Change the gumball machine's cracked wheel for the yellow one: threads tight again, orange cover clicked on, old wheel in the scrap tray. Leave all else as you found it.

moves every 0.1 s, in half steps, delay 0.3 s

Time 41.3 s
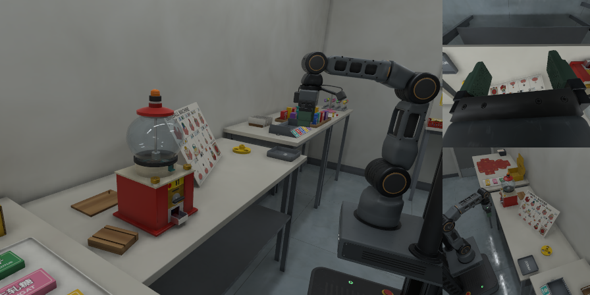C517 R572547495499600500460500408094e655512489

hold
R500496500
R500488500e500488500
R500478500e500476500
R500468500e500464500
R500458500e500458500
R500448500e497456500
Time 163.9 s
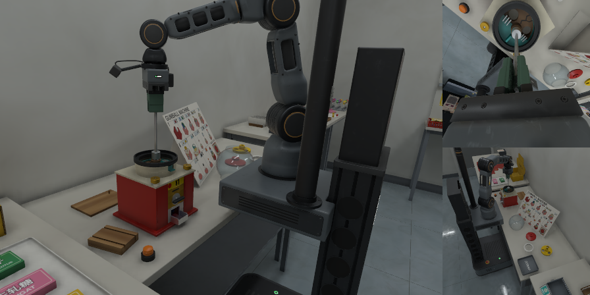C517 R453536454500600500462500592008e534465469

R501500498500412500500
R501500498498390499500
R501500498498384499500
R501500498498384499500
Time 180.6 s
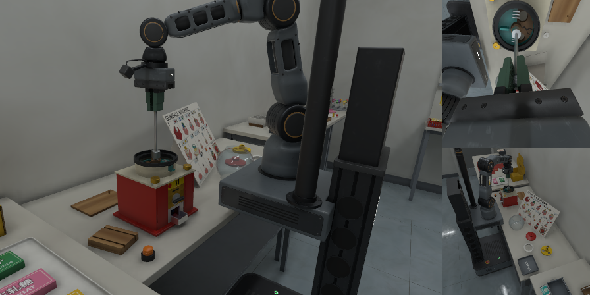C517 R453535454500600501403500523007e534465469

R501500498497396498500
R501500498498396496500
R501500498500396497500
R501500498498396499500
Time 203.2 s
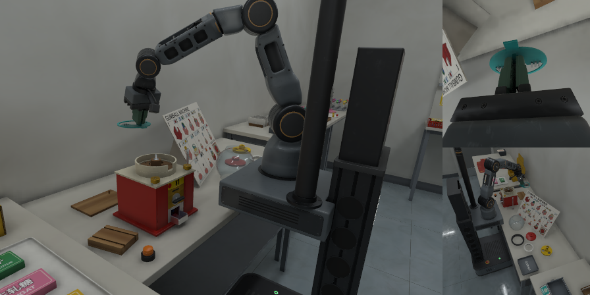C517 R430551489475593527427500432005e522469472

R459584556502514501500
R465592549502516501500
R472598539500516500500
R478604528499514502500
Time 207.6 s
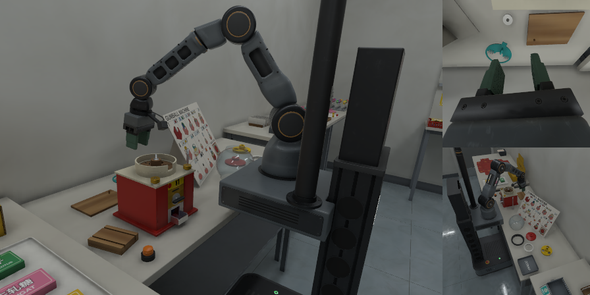C517 R431570484485599506464500407046e510475475

R545472436497466488500
R546478434499466489500
R547488433501464488500
R544498438501466488500
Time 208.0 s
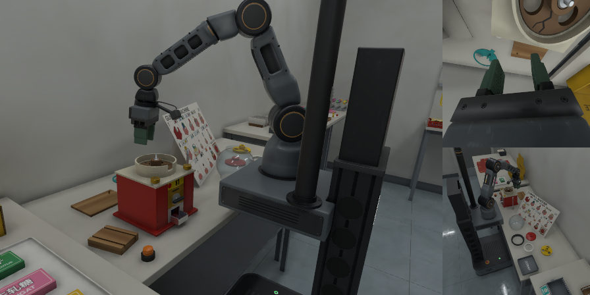C517 R441562471491600501490500400046e518471472

R532516456501480493500
R518526474
R507522491
hold
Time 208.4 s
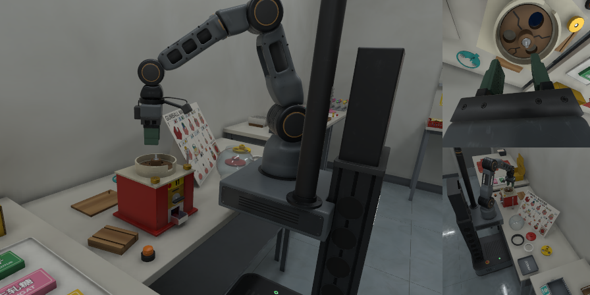C517 R450559457499600500516500401046e524468468

hold
hold
R500518500
R501538498
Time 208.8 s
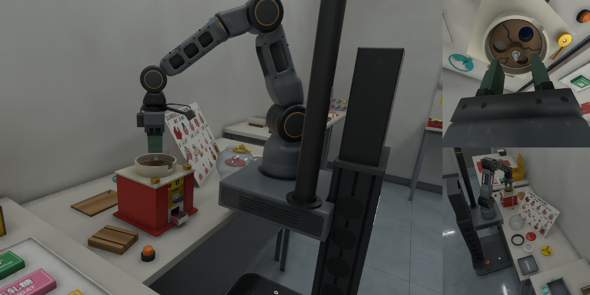C517 R453563454500600500518500402046e523469467

R501548498
R502544501
R502536501
R500526500
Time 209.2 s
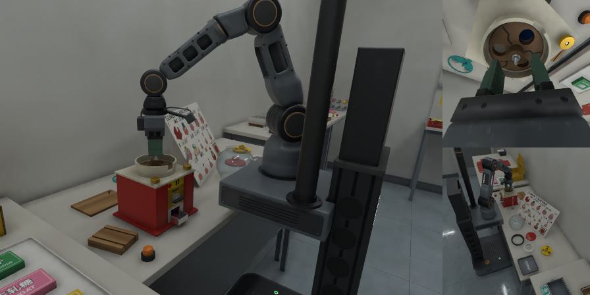C517 R453567453500600500518500402046e521470466

R500514500
hold
hold
R500500500500500500460
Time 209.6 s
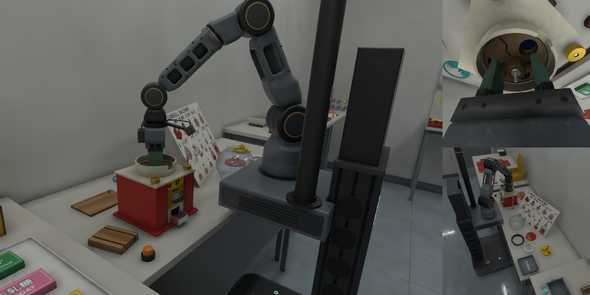C517 R453575453500600500518500402046e517472466

R500500500500500500460
R500500500500500500460
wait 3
R500500500500500500463
hold
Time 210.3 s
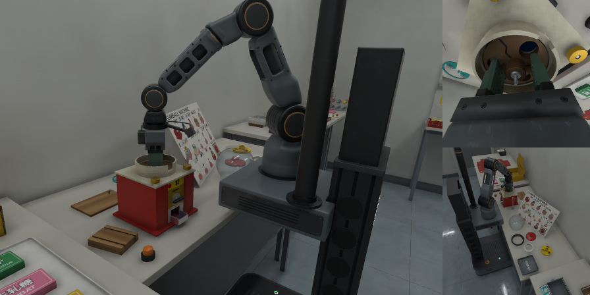C517 R453576454500600500518500402046e516472465

R500498500
R500484500
R500464500
R500446500
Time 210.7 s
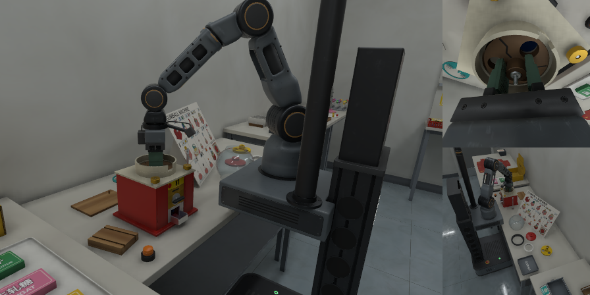C517 R453576453500600500518500402030e516472465

R500436500
R497442500
R500456500
R500478500
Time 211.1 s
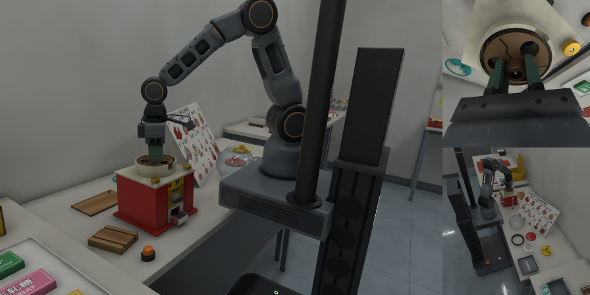C517 R453569454500600500518500402029e520470466

R500492500
hold
hold
R512492514
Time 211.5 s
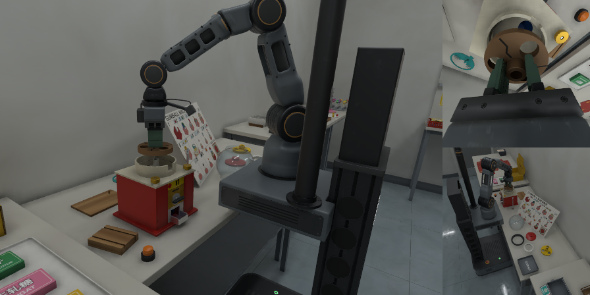C517 R453560453500600500518500402029e525468467

R527486534500502500500
R547486557500508500500
R562494574500512500500
R570502585500516500500
